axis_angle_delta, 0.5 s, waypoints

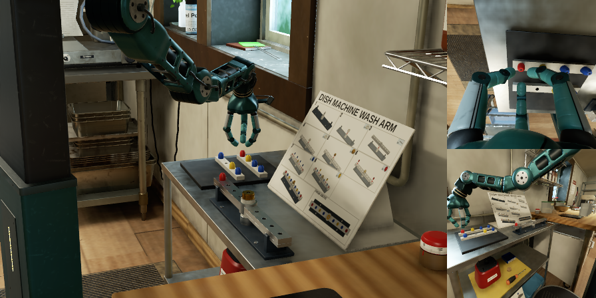R 599 308 74, 0 1 -100, -64 -77 -1, 25, tips 0 -21 153, 18 10 152, -18 10 152. Base. Camera -440 -1240 621, 51 81 -29, 85 -53 1

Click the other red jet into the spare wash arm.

position: 0.2 0.0 -3.3; gripper: 2.6; thumb: 0.0 0.0 0.0; index: 0.0 0.0 0.0; middle: 0.0 0.0 0.0
base: 0.0 0.0 0.0
